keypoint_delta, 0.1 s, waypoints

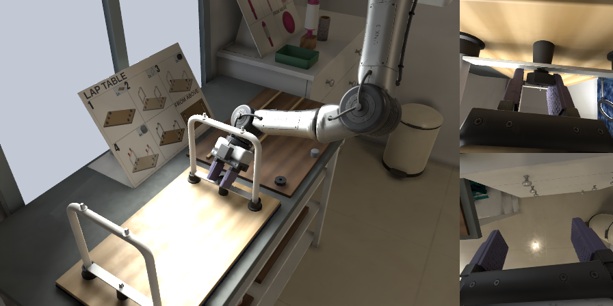R 570 540 1520, -38 91 19, 46 0 89, 94. L -22 689 805, -45 75 -48, 73 -1 -69, 37. Base. Camera 760, 0 60 80, 100 -1 0

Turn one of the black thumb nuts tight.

R499500500 L518499510497499503503499496 B500500500
